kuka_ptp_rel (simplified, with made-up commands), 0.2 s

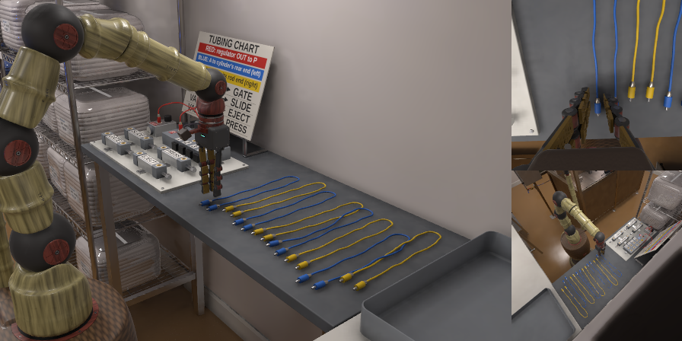R joints -9 -10 31 97 0 61 7, 492 78 45, 0 0 -100, 4 -100 0, 24. Torso joints 42. Camera -170 -1027 635, 54 75 -39, 81 -59 0

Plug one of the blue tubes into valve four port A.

PTP_REL {A1 0.00, A2 -0.54, A3 0.90, A4 1.36, A5 0.00, A6 -1.72, A7 -0.01}
